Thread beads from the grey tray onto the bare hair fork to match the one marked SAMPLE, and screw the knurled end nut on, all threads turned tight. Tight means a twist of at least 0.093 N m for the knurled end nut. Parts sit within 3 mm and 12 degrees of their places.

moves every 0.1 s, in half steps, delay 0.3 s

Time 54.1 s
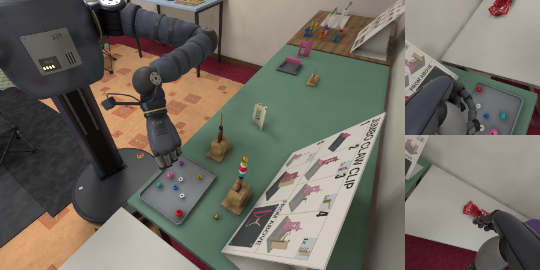C545 R386546292500600500563500422096t515488623i521606624m504606625r487607622l472604602e300537310 L472613339499600499463500593000t517460607i519448608m507456574r490460566l479461559e502568434

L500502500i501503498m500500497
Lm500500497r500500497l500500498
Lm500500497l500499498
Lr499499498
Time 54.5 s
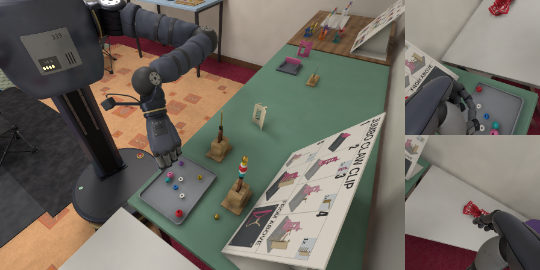C545 R386546292500600500563500422096t515488623i521606624m504606625r487607622l472604602e300537310 L472613339499600500463500593000t517460606i519449608m507456572r491460564l479461557e502568433

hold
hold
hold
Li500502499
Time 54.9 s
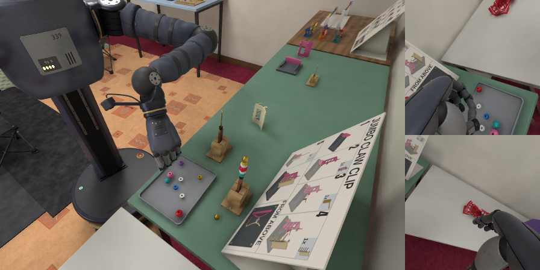C545 R386546292500600500563500422096t515488623i521606624m504606625r487607622l472604602e300537310 L472613339499600500463500593000t517460606i520449608m507456569r490459561l478460555e502568434

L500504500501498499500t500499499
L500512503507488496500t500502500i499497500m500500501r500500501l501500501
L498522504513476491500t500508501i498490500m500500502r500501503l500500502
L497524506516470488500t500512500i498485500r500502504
